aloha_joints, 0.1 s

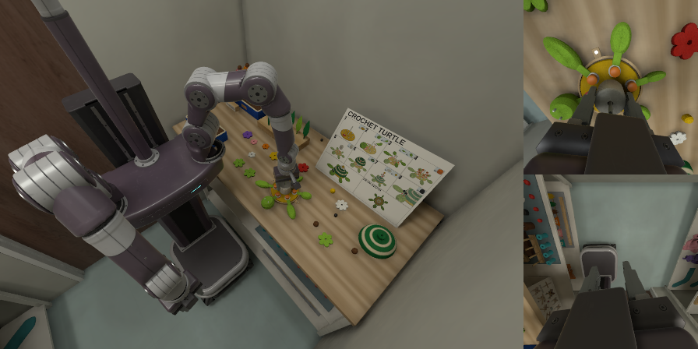R joints -10 14 45 91 0 30 0, 415 -124 122, 1 0 -100, 18 -98 0, 44. L joints 42 18 52 99 -18 12 126, 269 396 47, -5 4 -100, 50 86 1, 51. Torso joints 753. Base. Camera 668 -26 876, -49 37 -79, 65 76 -4
[0.730, 0.309, 0.910, 1.730, -0.313, 0.215, 2.193, 0.54, -0.178, 0.238, 0.787, 1.591, 0.001, 0.515, -0.001, 0.46, 0.753, 0.000, 0.000, 0.000]

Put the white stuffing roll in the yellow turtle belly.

[0.730, 0.310, 0.908, 1.729, -0.311, 0.216, 2.191, 0.66, -0.178, 0.238, 0.787, 1.591, 0.001, 0.515, -0.001, 0.46, 0.753, 0.000, 0.000, 0.000]
